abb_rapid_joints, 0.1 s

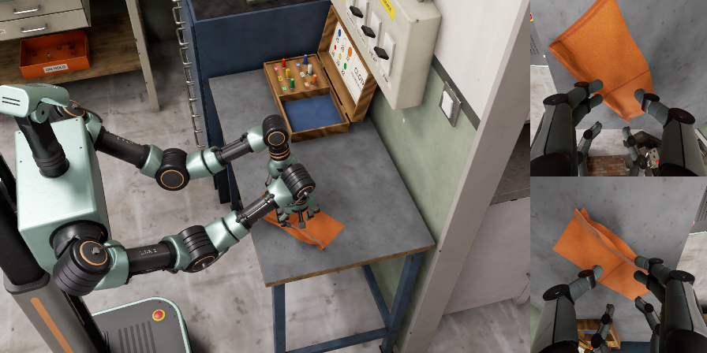R joints 48 -17 67 -1 -110 -161, 633 -56 884, 7 20 -98, -99 13 -5, 44, tips 0 -31 146, 12 30 147, -12 29 147. L joints 49 -18 65 -3 -108 -167, 638 46 885, 10 -18 -98, 100 3 9, 44, tips 0 31 145, 12 -29 147, -12 -30 147. Torso joints 635. Base. Camera 283 -1012 2267, 17 63 -76, 96 -29 -3
T_ROB_R: MoveAbsJ [48.5,-16.6,66.6,-0.6,-109.5,-161.1], vmax, fine, tool0;
T_ROB_R: g_MoveTo 43.5;
T_ROB_R: Set_thumb [0.0,-31.0,145.7];
T_ROB_R: Set_index [11.5,29.8,146.8];
T_ROB_R: Set_middle [-11.5,29.4,146.6];
T_ROB_L: MoveAbsJ [49.0,-18.1,65.4,-3.3,-107.9,-166.7], vmax, fine, tool0;
T_ROB_L: g_MoveTo 43.7;
T_ROB_L: Set_thumb [0.0,31.0,145.3];
T_ROB_L: Set_index [11.5,-29.5,147.0];
T_ROB_L: Set_middle [-11.5,-30.2,146.9];
Set_torso [635.2];
Set_base [0.0,0.0,0.0];

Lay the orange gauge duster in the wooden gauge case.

T_ROB_R: g_MoveTo 43.8;
T_ROB_R: Set_thumb [0.0,-31.2,145.7];
T_ROB_R: Set_index [11.5,30.0,146.7];
T_ROB_R: Set_middle [-11.5,29.8,146.7];
T_ROB_L: MoveAbsJ [49.0,-18.1,65.5,-3.3,-107.9,-166.7], vmax, fine, tool0;
T_ROB_L: g_MoveTo 44.5;
T_ROB_L: Set_thumb [0.0,31.1,145.2];
T_ROB_L: Set_index [11.5,-29.6,147.0];
T_ROB_L: Set_middle [-11.5,-30.3,146.8];
Set_base [5.0,63.7,-5.3];
